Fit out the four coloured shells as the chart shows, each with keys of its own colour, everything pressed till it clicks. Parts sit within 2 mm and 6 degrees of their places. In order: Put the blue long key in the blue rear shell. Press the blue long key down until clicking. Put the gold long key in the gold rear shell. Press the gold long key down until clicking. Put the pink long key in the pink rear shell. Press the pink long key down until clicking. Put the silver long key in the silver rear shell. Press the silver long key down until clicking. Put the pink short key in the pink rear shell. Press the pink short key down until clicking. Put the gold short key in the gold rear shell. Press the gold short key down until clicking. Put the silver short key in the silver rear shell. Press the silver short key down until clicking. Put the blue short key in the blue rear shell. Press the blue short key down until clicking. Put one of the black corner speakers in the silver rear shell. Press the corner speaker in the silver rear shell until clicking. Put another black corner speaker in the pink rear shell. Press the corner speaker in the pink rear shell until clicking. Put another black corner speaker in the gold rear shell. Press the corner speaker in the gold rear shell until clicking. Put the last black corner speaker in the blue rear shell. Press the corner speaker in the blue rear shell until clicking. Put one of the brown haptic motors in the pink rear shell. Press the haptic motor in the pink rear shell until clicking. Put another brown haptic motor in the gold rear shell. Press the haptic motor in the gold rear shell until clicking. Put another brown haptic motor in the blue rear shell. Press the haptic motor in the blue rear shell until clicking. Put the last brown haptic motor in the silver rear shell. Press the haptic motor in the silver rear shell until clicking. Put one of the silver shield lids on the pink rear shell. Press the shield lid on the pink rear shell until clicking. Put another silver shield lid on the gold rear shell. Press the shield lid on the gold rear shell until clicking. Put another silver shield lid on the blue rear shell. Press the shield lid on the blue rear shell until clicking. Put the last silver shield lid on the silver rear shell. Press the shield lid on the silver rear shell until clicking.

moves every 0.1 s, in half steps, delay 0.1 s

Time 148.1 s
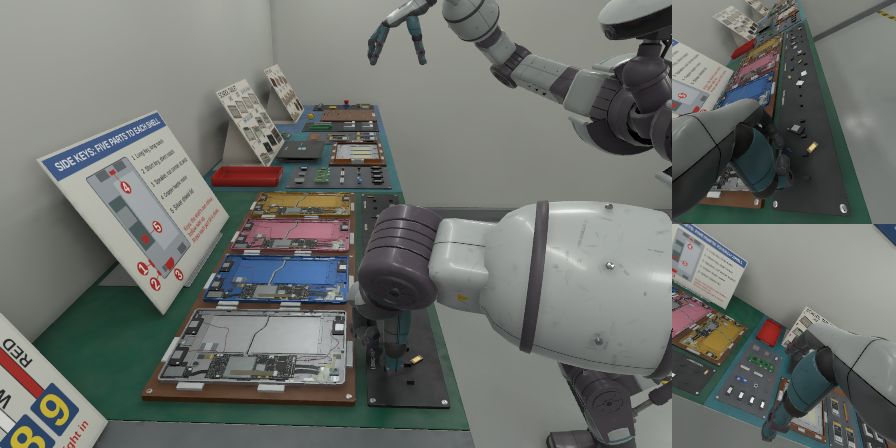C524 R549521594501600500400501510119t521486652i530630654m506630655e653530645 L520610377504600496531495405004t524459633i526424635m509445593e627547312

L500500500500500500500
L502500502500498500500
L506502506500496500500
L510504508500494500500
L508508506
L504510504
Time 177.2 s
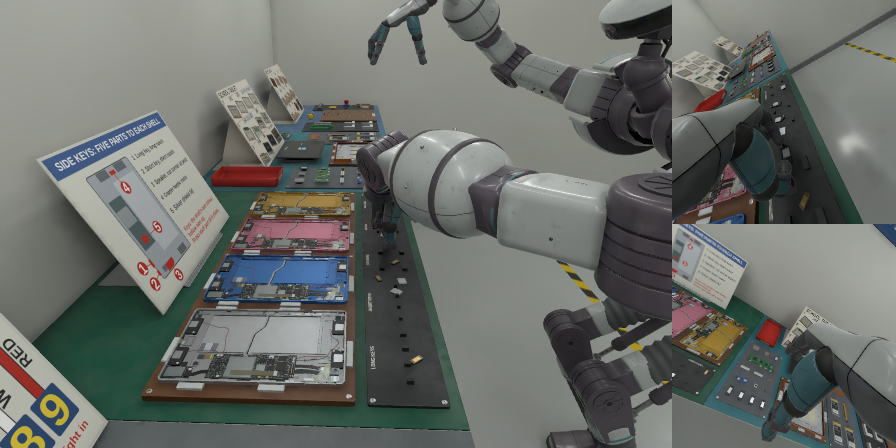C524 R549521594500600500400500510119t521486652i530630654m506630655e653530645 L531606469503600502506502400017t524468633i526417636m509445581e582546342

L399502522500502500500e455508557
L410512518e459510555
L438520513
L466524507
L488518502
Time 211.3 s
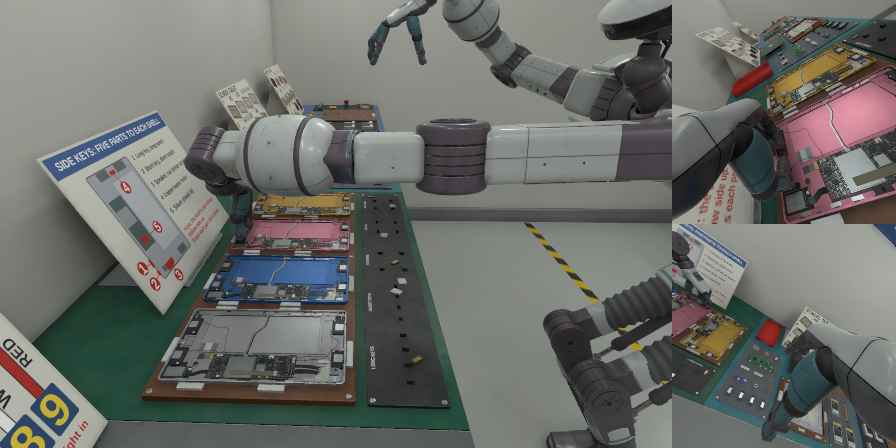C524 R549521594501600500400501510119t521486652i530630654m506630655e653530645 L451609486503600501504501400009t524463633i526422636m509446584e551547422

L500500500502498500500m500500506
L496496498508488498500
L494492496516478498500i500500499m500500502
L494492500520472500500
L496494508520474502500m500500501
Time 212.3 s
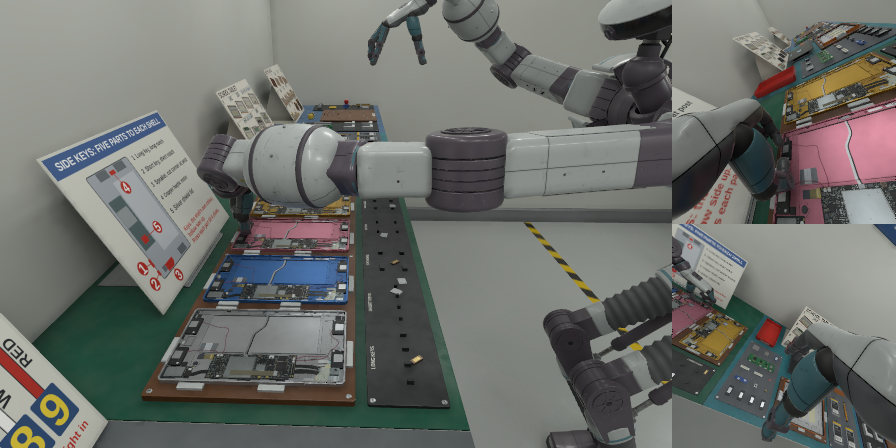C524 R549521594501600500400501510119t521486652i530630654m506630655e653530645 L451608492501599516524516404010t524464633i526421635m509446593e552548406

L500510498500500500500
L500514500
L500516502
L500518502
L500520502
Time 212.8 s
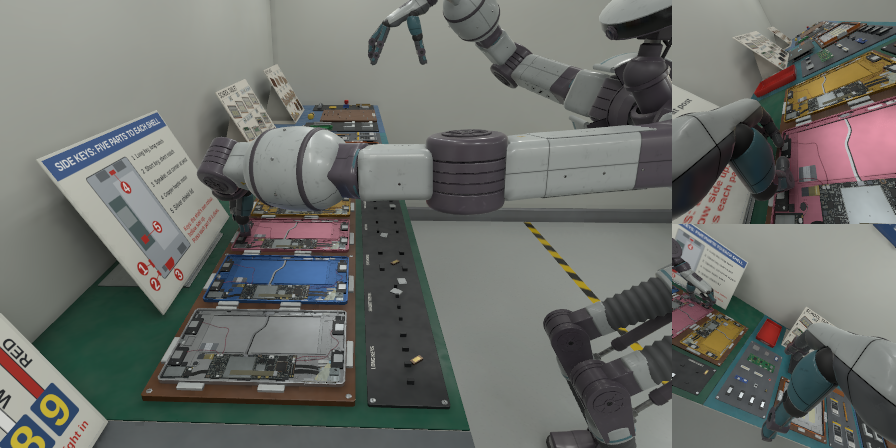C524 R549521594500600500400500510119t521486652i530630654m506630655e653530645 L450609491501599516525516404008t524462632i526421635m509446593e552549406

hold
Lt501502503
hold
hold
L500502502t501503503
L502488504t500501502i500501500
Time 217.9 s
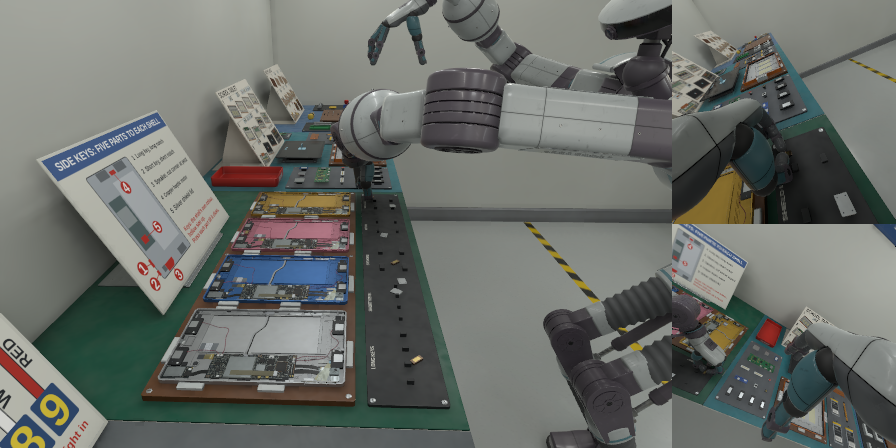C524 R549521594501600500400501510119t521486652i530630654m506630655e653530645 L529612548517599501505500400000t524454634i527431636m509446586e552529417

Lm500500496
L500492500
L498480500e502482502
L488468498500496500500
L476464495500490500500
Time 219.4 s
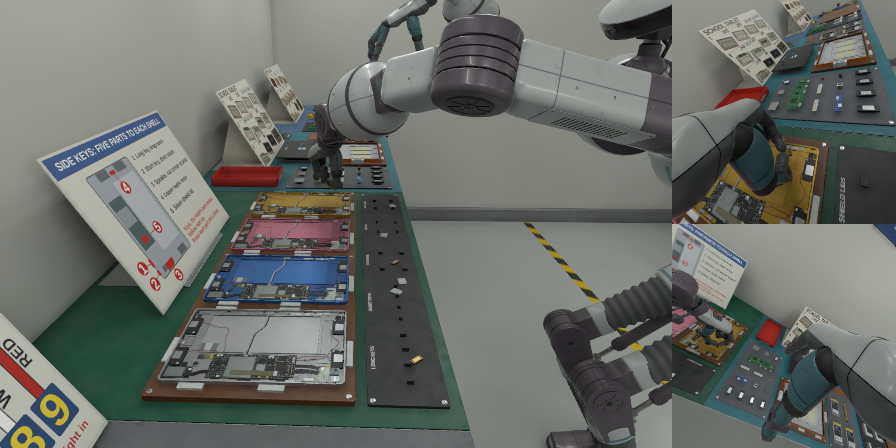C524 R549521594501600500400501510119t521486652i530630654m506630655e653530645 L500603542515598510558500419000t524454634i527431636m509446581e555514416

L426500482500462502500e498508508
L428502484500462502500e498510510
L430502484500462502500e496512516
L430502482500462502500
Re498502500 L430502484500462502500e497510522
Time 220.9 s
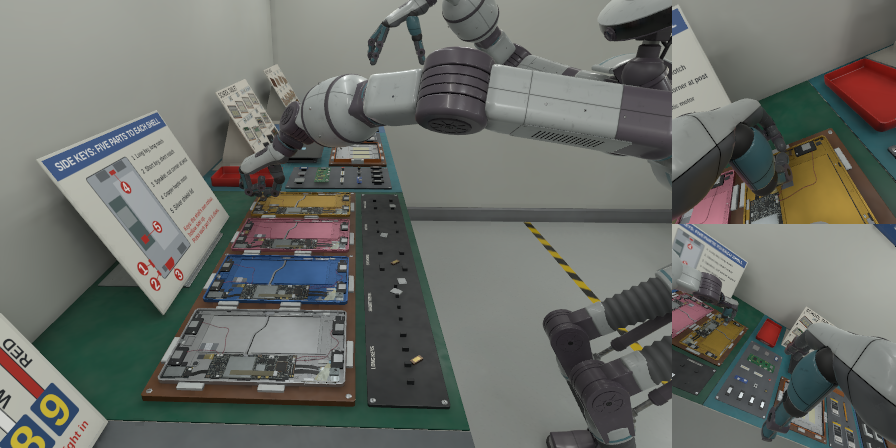C524 R549521594501600500400501510119t521486652i530630654m506630655e653531645 L455607532499598518600501502000t524454634i527431636m509446581e553524434

hold
hold
hold
L504508498500496500500
L504514498500494500500e498510500
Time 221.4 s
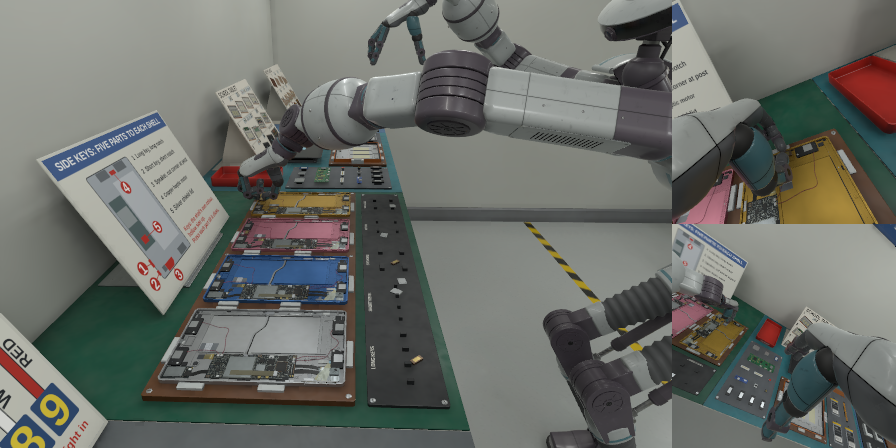C524 R549521594501600500400501510119t521486652i530630654m506630655e653531645 L454608532498598517600501505000t524454634i527431636m509446581e553526436

L504514498e496520494
Lt500496498i500503498m500499499e496520492
Lt500499499i500501499m500499500
L500502500t500501500i500499500m500501500
Lm500501501
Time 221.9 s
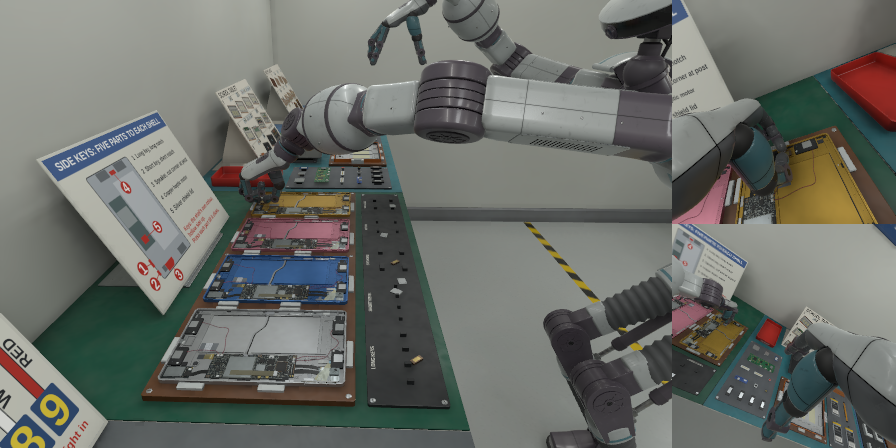C524 R549521594501600500400501510119t521486652i530630654m506630655e653530645 L455610532497598517600501507000t524454634i527431636m509445581e552529435

Lt500502500i500499500
Li500498500
Lt500504500i499496500
Li499494501
Li499494501
Li500495501
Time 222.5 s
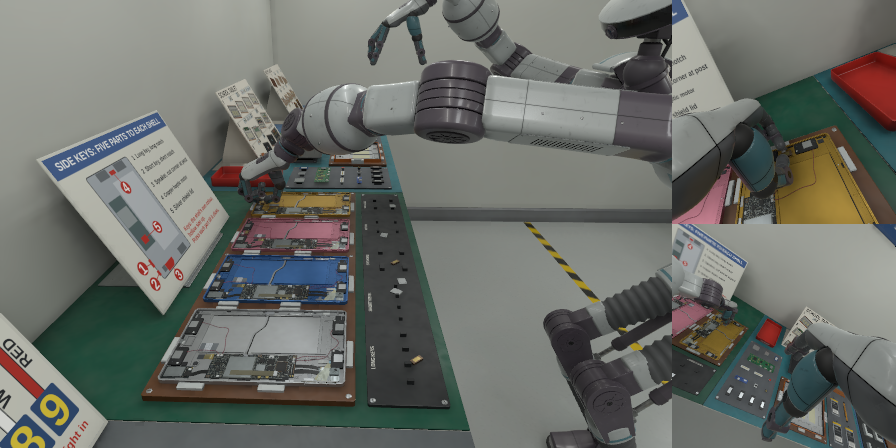C524 R549521594501600500400501510119t521486652i530630654m506630655e653530645 L454610532497598517600502507001t524458634i527427635m509446582e552529434

L500500500498500500500
L500498502492498508500
L502494504486498516500
L500492506484498520500i500501500e504490518
L492494504484498518500i500502500m500500505e502508518
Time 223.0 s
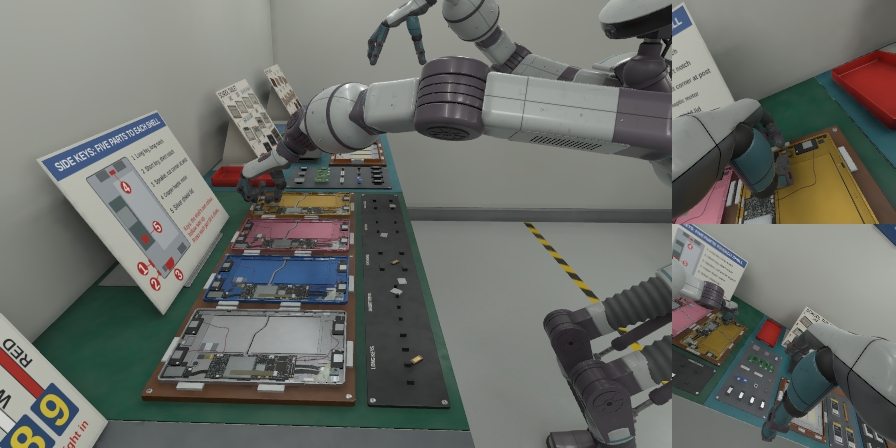C524 R549521594501600500400501510119t521486652i530630654m506630655e653530645 L454609532492599512599507508005t524459634i527422636m509446582e553527437

L482500506488500512500t500499499i500502499m500500508e499520524
L476500507m500500508e501516524
L484504506m500500505
L494502502i500501500m500500503
L498506500
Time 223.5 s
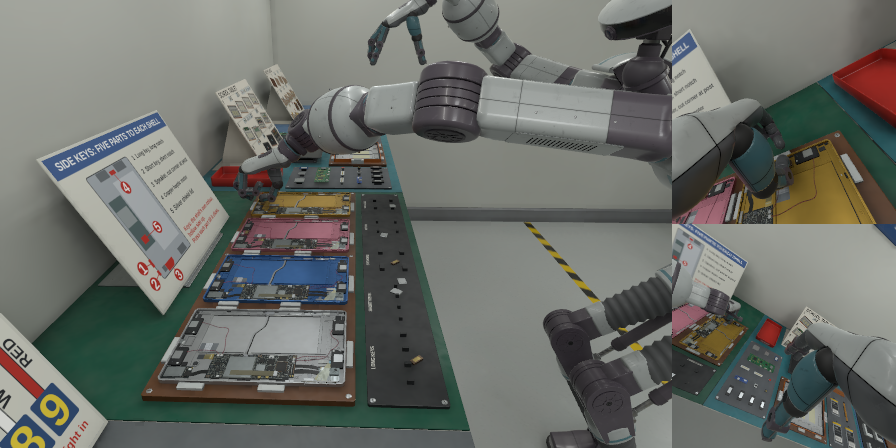C524 R549521594501600500400501510119t521486652i530630654m506630655e653530645 L450609533483599504598516507003t524459633i527425635m509446591e553530442

L500510500
L500514500
L500516500
L498518500t500501502
L498520500
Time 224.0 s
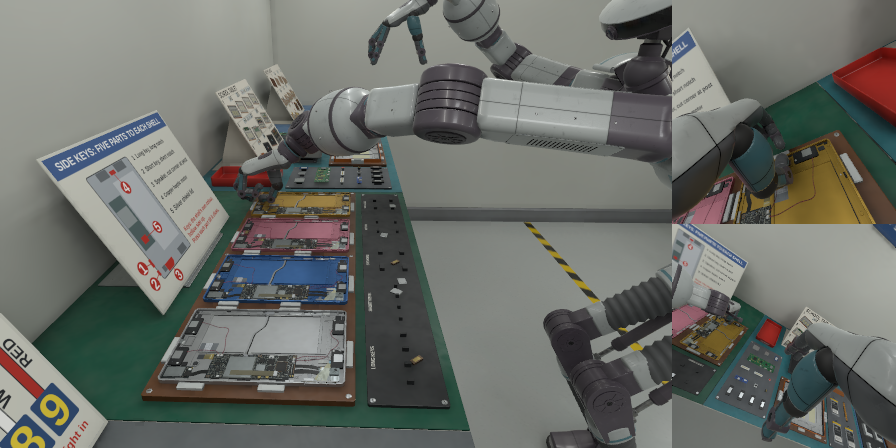C524 R549521594500600500400500510119t521486652i530630654m506630655e653530645 L450610533483598504598517507001t524457631i527425635m509446592e553531442

Lt501503503
hold
Lt500504504
hold
L498516500
L498504500t500505505
L500488498t500507505i500498500
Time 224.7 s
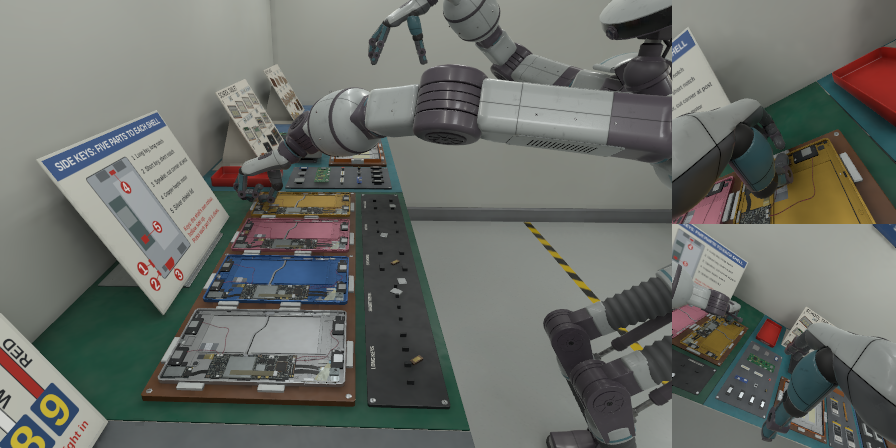C524 R549521594500600500400500510119t521486652i530630654m506630655e653530645 L450610533483598504598517507000t524456632i527425635m509446592e553531442

L508474490500504500500t500511504i499495500m500500501e501472476
L521464478500510498500t500510502e499460454
L533466463500520496500t500502498e498458426
L543480455500530494500t500497497
L547488447500536494500
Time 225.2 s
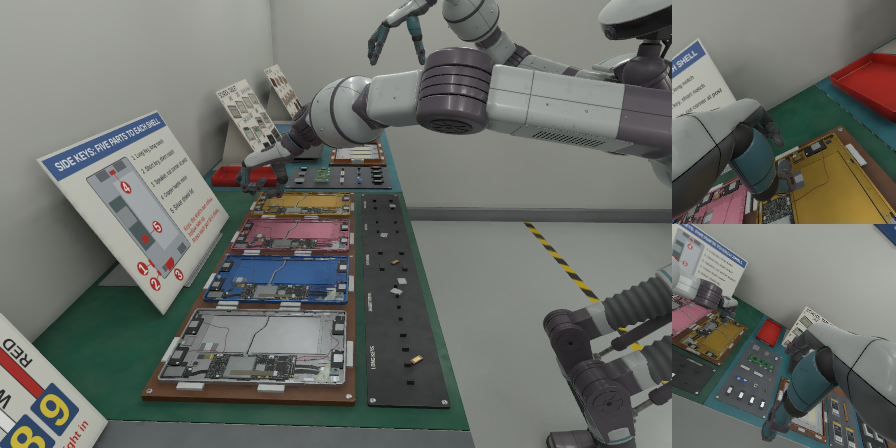C524 R549521594500600500400500510119t521486652i530630654m506630655e653530645 L455603528485599505599515497012t524466635i526421635m509446593e553524433

L553494441498538492500
L562494433498538492500e513478382
L568494428498538492500e521478382
L572494424498536492500e525482385
L574500424498534492500e529486391
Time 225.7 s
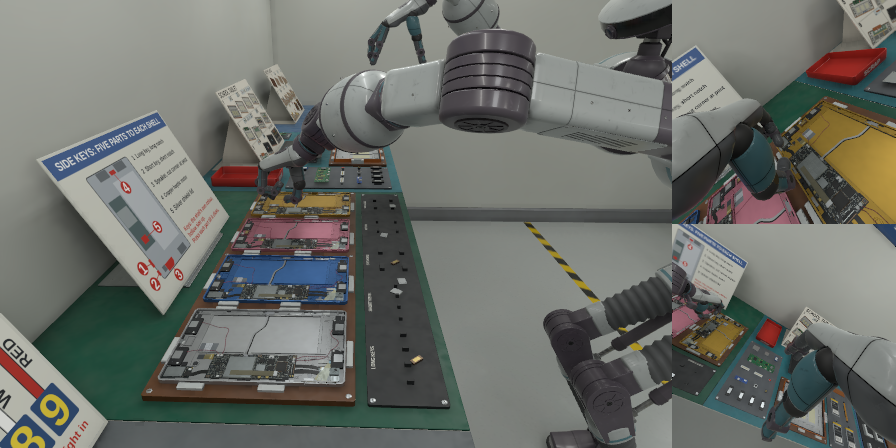C524 R549521594500600500400501510119t521486652i530630654m506630655e653530645 L471601511491599506593511464010t524464634i526420635m509446593e555518404

L572496424498534492500e535488391
L574498424498534492500e536494397
L576502424498534492500e540496401
L574498424496532494500
L576500424496532492500
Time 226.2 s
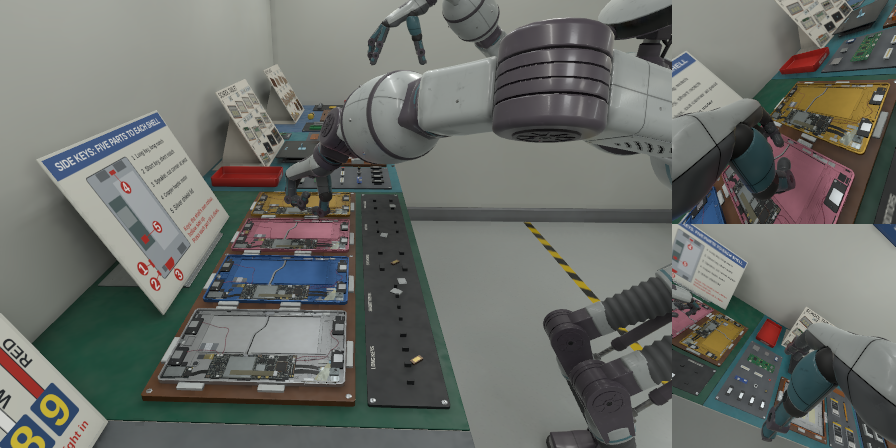C524 R549521594500600500400500510119t521486652i530630654m506630655e653530645 L490601491497600506578506438010t524464634i526420635m509446593e564515376

L576500424496534492500
L574502424496534494500e548512417
L574502424494534494500
L574500428494536494500
L572506428494538494500
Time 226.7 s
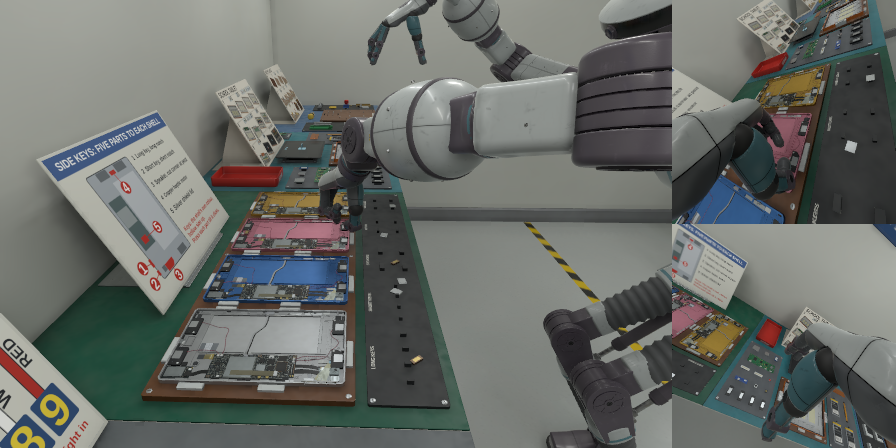C524 R549521594500600500400500510119t521486652i530630654m506630655e653530645 L510601471501600501557500418010t524464634i526420635m509446593e577517354

L566506434494538494500e543524443
L561508439494538494500
L553508449494538496500
L547514455492538496500
L539518463492536496500
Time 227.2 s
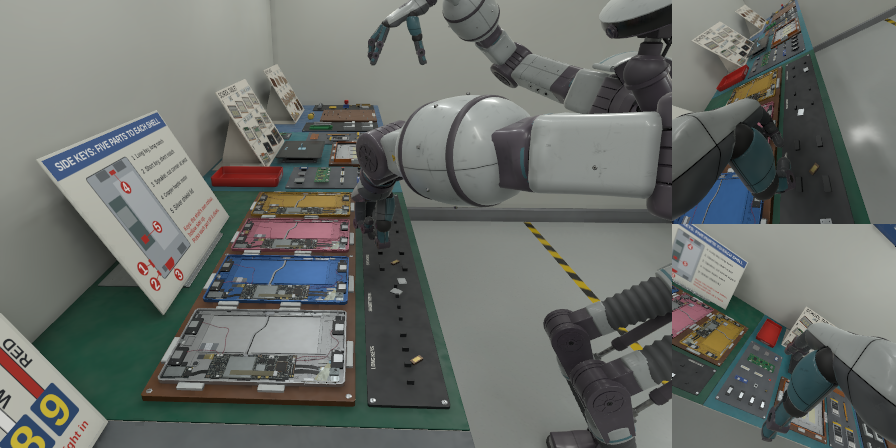C524 R549521594500600500400501510119t521486652i530630654m506630655e654530645 L526603455503600495526495404010t524464634i526420635m509446593e588525339

L533522469494534496500e506516490
L521528478496524498500e500508496
L512530488e498508502
L504522496498504498500e498508500
L502508498
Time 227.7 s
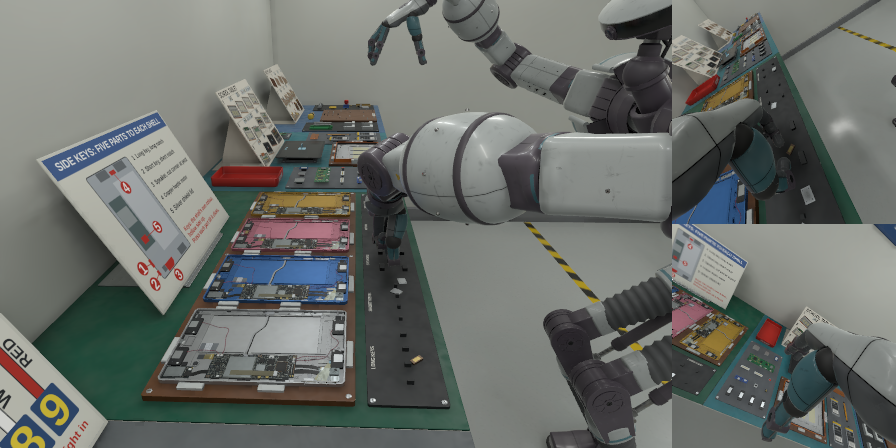C524 R549521594501600500400501510119t521486652i530630654m506630655e653530645 L532609449502600491506491401010t524464634i526420636m509446593e590529336

hold
hold
L510500506
L518504510
L516508508
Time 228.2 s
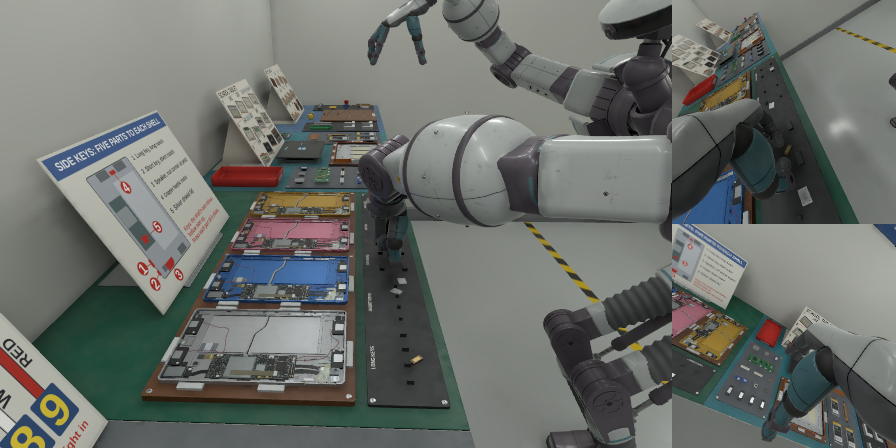C524 R549521594501600500400501510119t521486652i530630654m506630655e653530645 L534610450503599490505490401010t524464634i526420635m509446593e590529336

L510510504
L504510502
L500510498
L498506492
L498502486
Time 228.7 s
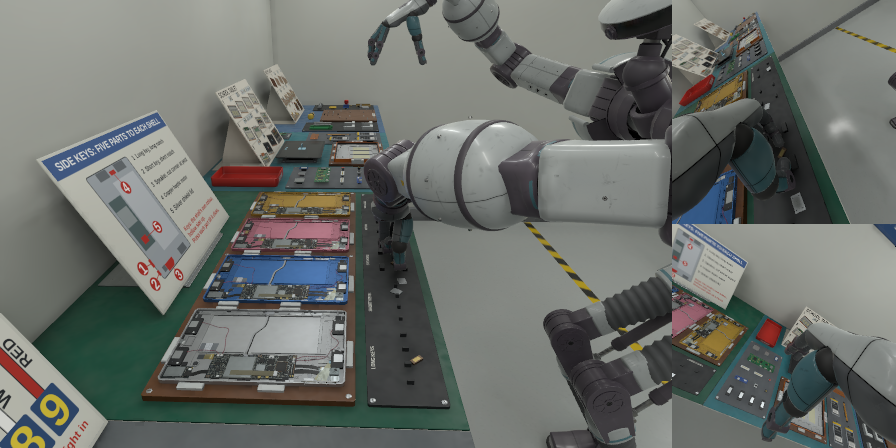C524 R549521594501600500400501510119t521486652i530630654m506630655e653530645 L536612450503600490505490401010t524464634i526421635m509446593e590530336

L498502484
L498502482
L498502482
L498502484
L498502484
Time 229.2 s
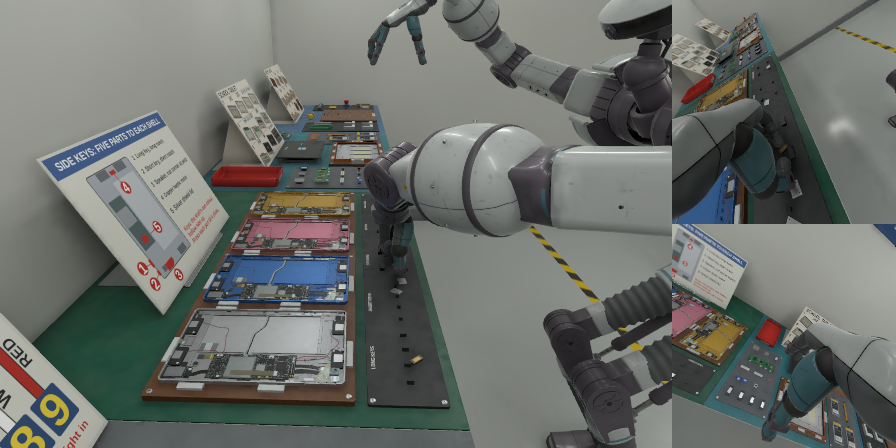C524 R549521594500600500400501510119t521486652i530630654m506630655e653530645 L535612446503600491505491401010t524464634i526420635m509446593e593531333

L498502484
L500500490i500502500
L504498496e500490502
L504496500i501503499e502490498
hold
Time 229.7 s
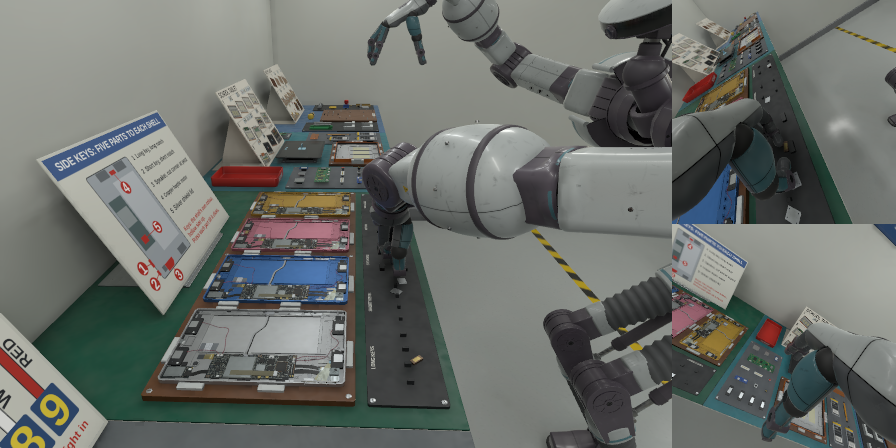C524 R549521594501600500400501510119t521486652i530630654m506630655e653530645 L535611444503600491505490401011t524464634i526419636m509446593e594531332

Li501503499
hold
hold
L504494500i501503499
L504490502i501503498
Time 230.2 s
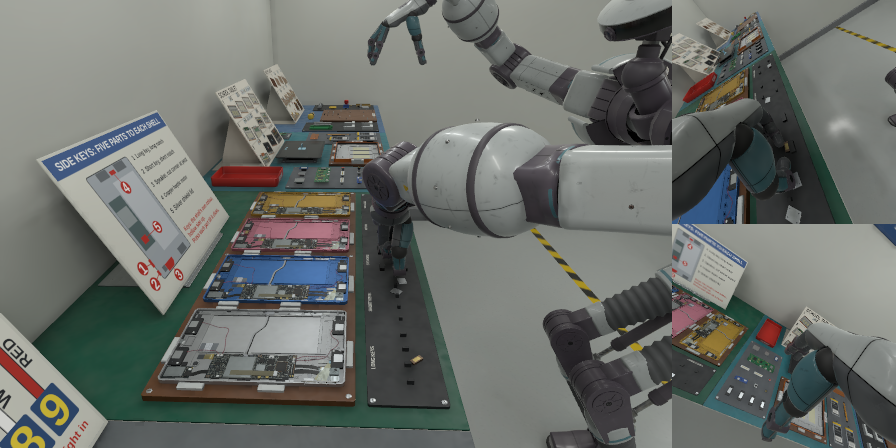C524 R549521594501600500400501510119t521486652i530630654m506630655e653531645 L534611444503600490505490401010t524463634i526420636m509446593e594530332

L502484506
L498482508i500503498
L494494506i499500500
L496510504i500498501
Li500498501
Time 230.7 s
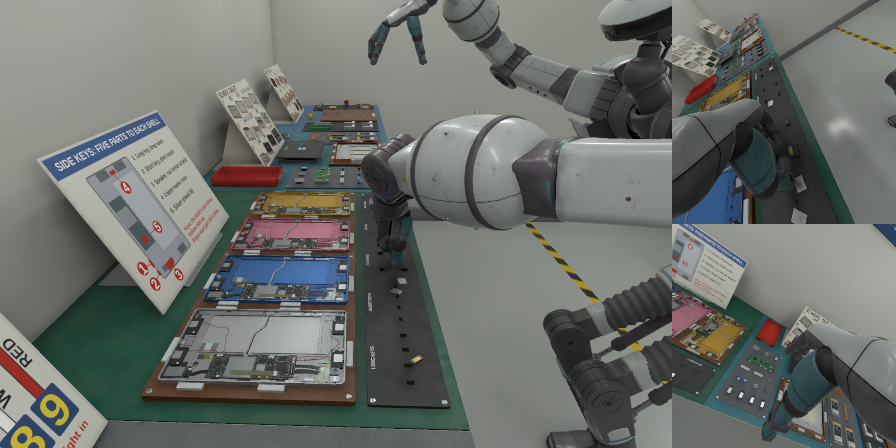C524 R549521594500600500400500510119t521486652i530630654m506630655e653531645 L534609445503599490505490401008t524463634i526422634m509446593e593530333

hold
L500500500
hold
hold
L502502502504500500500
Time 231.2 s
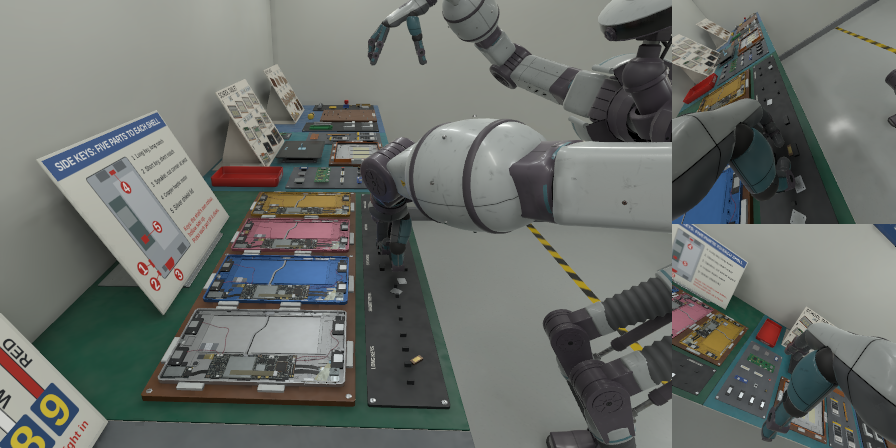C524 R549521594501600500400501510119t521486652i530630654m506630655e653531645 L534610445503599490505490401009t524463634i526421635m509446593e593530333

L504504504508500500500
L504508502508500500500
L502510500
L500510500
L500508500
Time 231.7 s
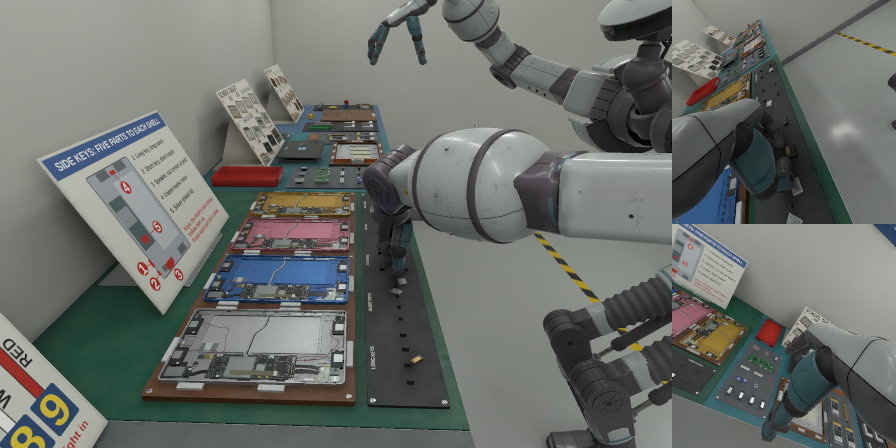C524 R549521594501600500400501510119t521486652i530630654m506630655e653531645 L535611446503600495505495400009t524463634i526421635m509446593e594532332

L502506498
L504502494
L504502490
L502502490i499499501
L500498494e502490500
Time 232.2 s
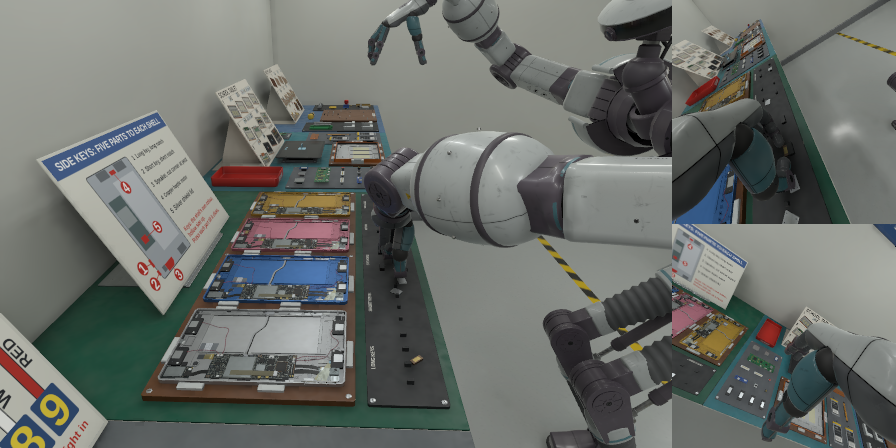C524 R549521594500600500400501510119t521486652i530630654m506630655e653531645 L535612445503600495505495400009t524463634i526421635m509446593e595533331

L500496500e498490504
L498496502
hold
hold
hold
hold
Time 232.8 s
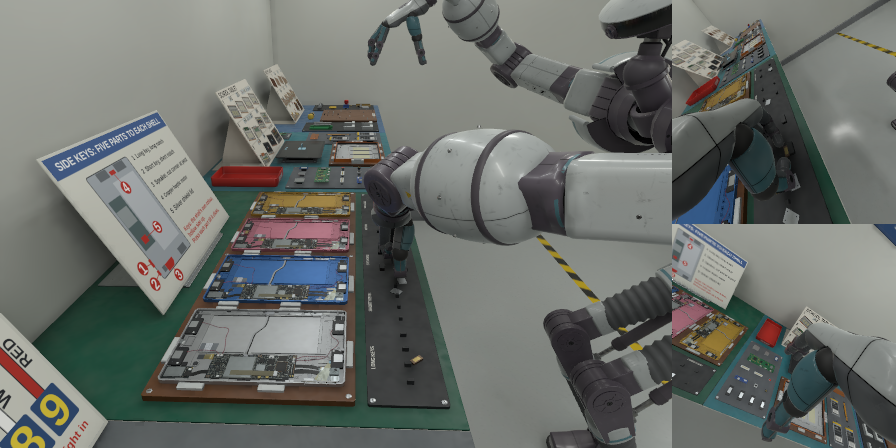C524 R549521594501600500400501510119t521486652i530630654m506630655e653530645 L535612445503600495505495400010t524464634i526420636m509446593e595532331

Le502516496
Le502524496
Le502528496
L500498498e504524494
L502498498
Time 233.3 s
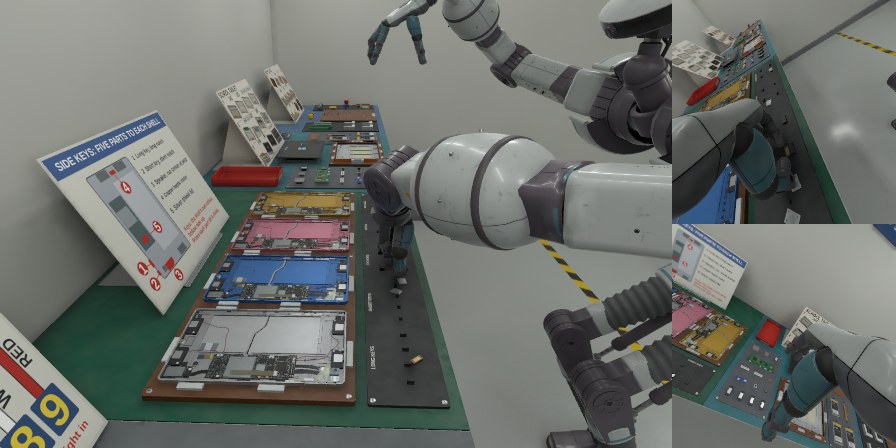C524 R549521594500600500400500510119t521486652i530630654m506630655e653530645 L535611445503600495505495400010t524463634i526420636m509446593e596536330

L500488500500496500500
L500480502500488500500
L502480500500478500500
L502486500500470500500
L502494500502464500500
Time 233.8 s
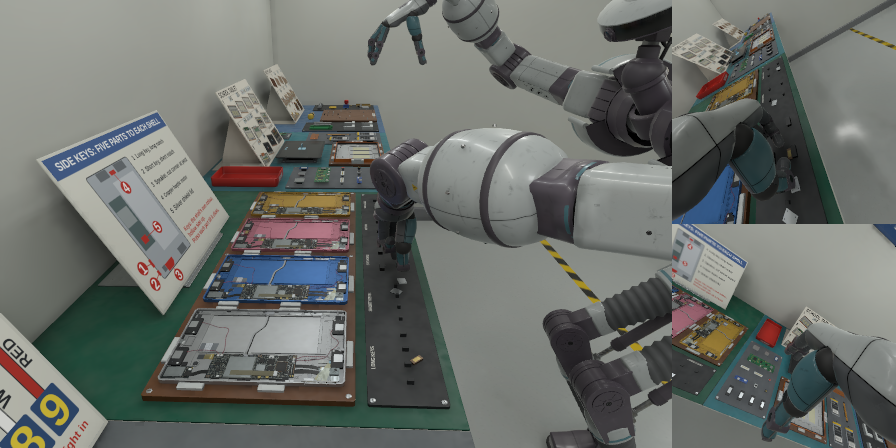C524 R549521594501600500400501510119t521486652i530630654m506630655e653531645 L535608445503600495516495401010t524464634i526420636m509446593e597536329

L502498500502462500500
L502498500502460502500e520486486
L504500500500460502500
L504498500500462502500
L502500500502462500500
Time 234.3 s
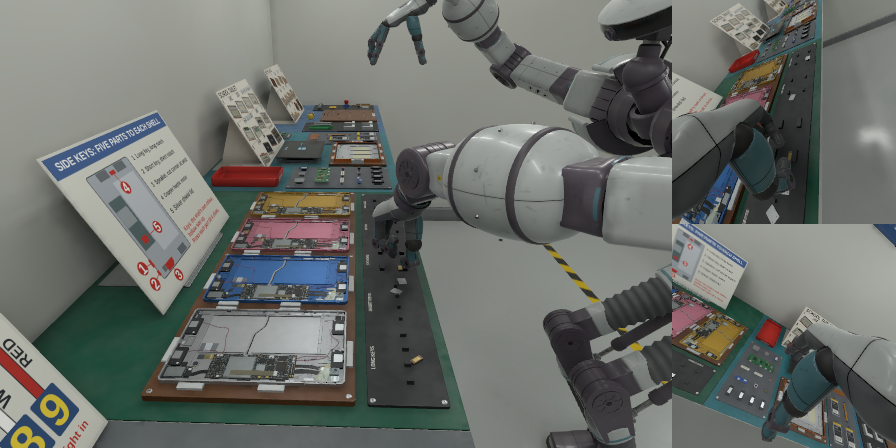C524 R549521594501600500400501510119t521486652i530630654m506630655e653530645 L536607445504600497549495413010t524463634i526420636m509446593e602534326

L502500500502460500500
L502500500500460502500
L504500502500460502500
L504500502500460502500e496496504
L504500502500462502500
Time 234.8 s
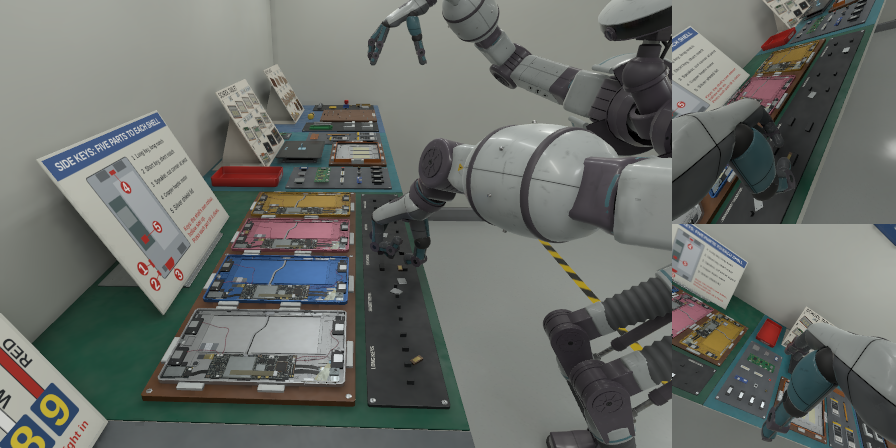C524 R549521594501600500400501510119t521486652i530630654m506630655e653531645 L536607445504600500577497436010t524463634i526420636m509446593e604534324

L502500502500462502500
L504500502500460500500
L502500502500460500500
L504500502500460502500e480496514
L504500502500462502500
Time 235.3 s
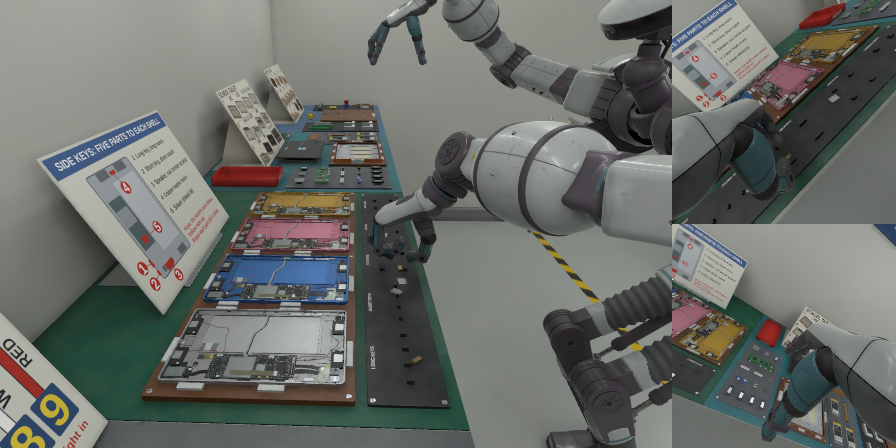C524 R549521594501600500400501510119t521486652i530630654m506630655e653530645 L537607445503600502595498468010t524463634i526420636m509446593e601534326

L504500502498462502500
L502500502498460500500
L504500504498460500500
L504500504498460500500e461492535
L504502504498460500500
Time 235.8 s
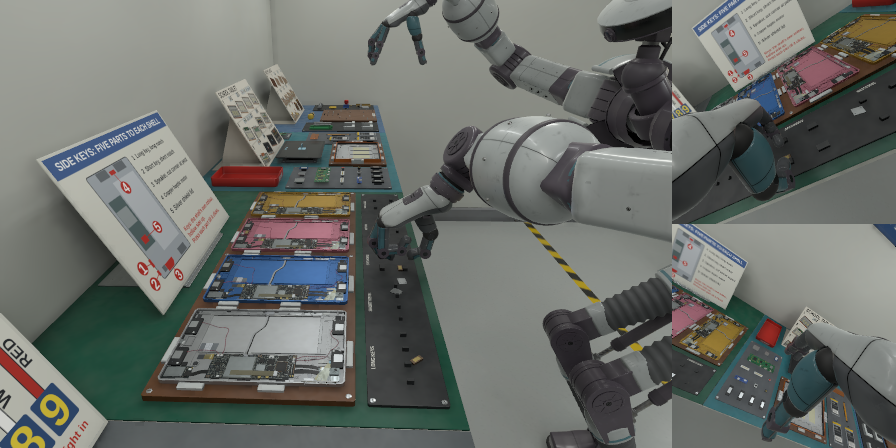C524 R549521594501600500400501510119t521486652i530630654m506630655e653531645 L538607446501600504600499503010t524463634i526420636m509446593e594534332

L504502502498462502500
L504504502498462500500e461498537
L502502504498460500500
L502500504498460500500e459480547
L504500504498460500500
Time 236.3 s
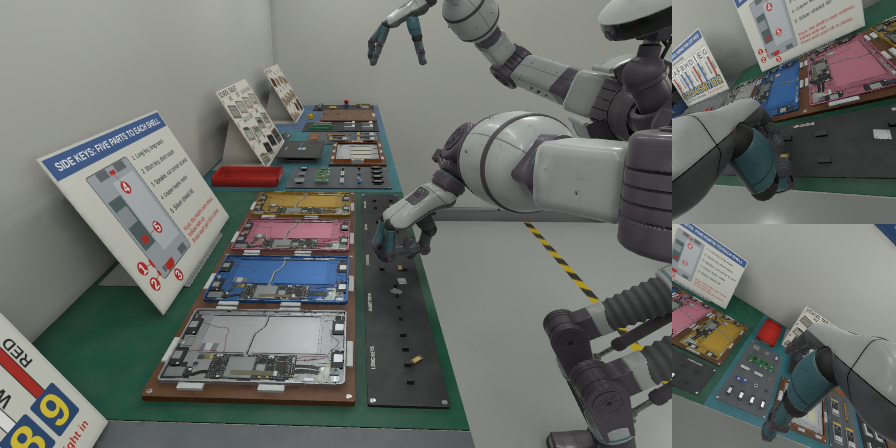C524 R549521594501600500400501510119t521486652i530630654m506630655e653531645 L538607446498600504592500539010t524463634i526420636m509446593e585533340

L504500504498460500500e463486543
L504502504498462500500
L502500504498462500500
L504502504498460498500e467492547
L504502506498460498500e467466555
